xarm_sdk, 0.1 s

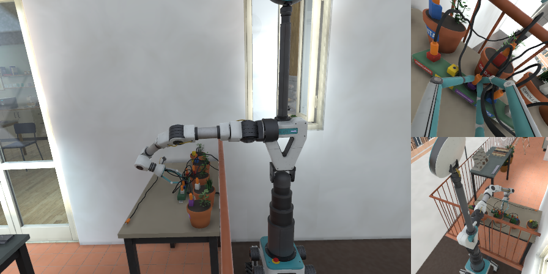R -98 -609 65, -11 87 -47, 99 14 4, 5, tips 0 -19 197, 4 2 200, -2 2 199. Base. Camera 1339 -369 746, -96 -6 -27, -4 100 -6
arm.set_servo_cartesian([-98.0, -609.3, 65.2, 175.2, -61.6, 102.3])
arm.set_gripper_position(24)
arm.move_thumb(0.0, -19.3, 196.6)
arm.move_index(4.0, 2.1, 199.6)
arm.move_middle(-1.9, 2.1, 198.6)
base.move(0.0, 0.0, 0.0)

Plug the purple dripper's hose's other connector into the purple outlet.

arm.set_servo_cartesian([-97.1, -609.6, 63.3, 174.2, -61.1, 103.2])
arm.set_gripper_position(357)
arm.move_thumb(0.0, 19.8, 179.2)
arm.move_index(-48.0, -27.2, 160.4)
arm.move_middle(47.6, -27.4, 160.1)
base.move(-0.1, -0.1, 0.0)
